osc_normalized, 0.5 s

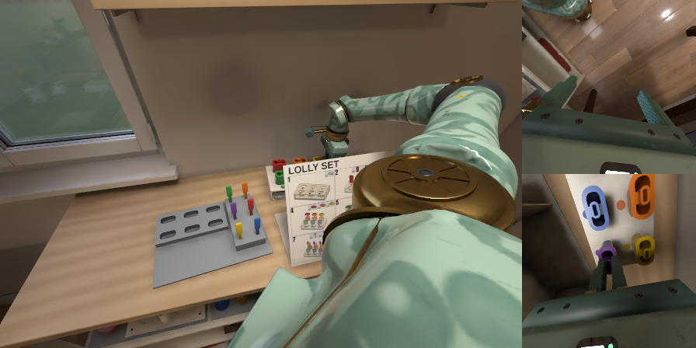R 245 -678 923, 0 1 -100, 68 -74 0, 11. L 323 430 799, 0 0 -100, 0 100 0, 110. Base. Head -54 43. Camera 102 -67 1416, 43 -60 -68, -81 -58 0

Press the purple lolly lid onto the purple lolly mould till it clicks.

[0.003, -0.001, -0.053, 0.000, 0.000, 0.000, 1.00, 0.000, 0.000, 0.000, 0.000, 0.000, 0.000, -1.00, 0.000, 0.000, 0.000, 0.000, 0.000]
